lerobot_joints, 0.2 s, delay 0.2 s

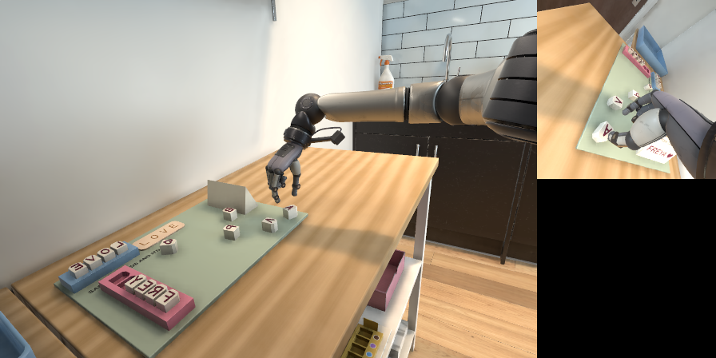R joints 108 123 74 88 -66 -71 -66, 259 -542 68, 1 0 -100, 90 43 1, 22, tips 12 15 104, 13 63 105, 6 37 62, -8 33 55. Torso joints 790. Base. Camera 381 78 354, -13 -92 -36, -98 18 -10
{"j1.pos": 108.0, "j2.pos": 123.1, "j3.pos": 73.9, "j4.pos": 88.0, "j5.pos": -66.3, "j6.pos": -70.8, "j7.pos": -65.6, "grip.pos": 28, "thumb_x.pos": 12.5, "thumb_y.pos": 15.0, "thumb_z.pos": 104.5, "index_x.pos": 12.7, "index_y.pos": 63.4, "index_z.pos": 105.3, "middle_x.pos": 5.5, "middle_y.pos": 36.5, "middle_z.pos": 62.1, "ring_x.pos": -8.2, "ring_y.pos": 33.3, "ring_z.pos": 55.3, "t1.pos": 790.3, "forward.pos": 0.0, "left.pos": 0.0, "turn_left.pos": 0.0}

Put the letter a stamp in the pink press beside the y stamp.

{"j1.pos": 108.1, "j2.pos": 124.0, "j3.pos": 72.8, "j4.pos": 86.6, "j5.pos": -66.0, "j6.pos": -70.4, "j7.pos": -67.4, "grip.pos": 28, "thumb_x.pos": 12.6, "thumb_y.pos": 14.8, "thumb_z.pos": 104.5, "index_x.pos": 12.8, "index_y.pos": 63.1, "index_z.pos": 105.3, "middle_x.pos": 5.5, "middle_y.pos": 36.4, "middle_z.pos": 61.8, "ring_x.pos": -8.2, "ring_y.pos": 33.3, "ring_z.pos": 55.4, "t1.pos": 790.3, "forward.pos": 0.0, "left.pos": 0.0, "turn_left.pos": 0.0}
